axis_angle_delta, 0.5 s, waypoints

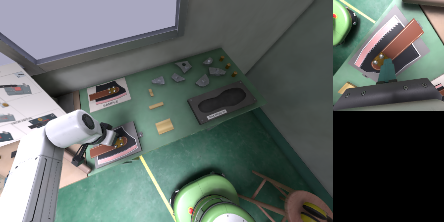R 652 362 53, 1 0 -100, 58 82 1, 0. Base. Head -22 67. Camera 495 173 553, 36 -15 -92, -38 -93 0

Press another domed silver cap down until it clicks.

position: -0.1 -0.1 -0.1; rotation: 0.48 0.88 -0.04 0.2; gripper: 0.0
base: 0.0 0.0 0.0
head: 0.1 0.0
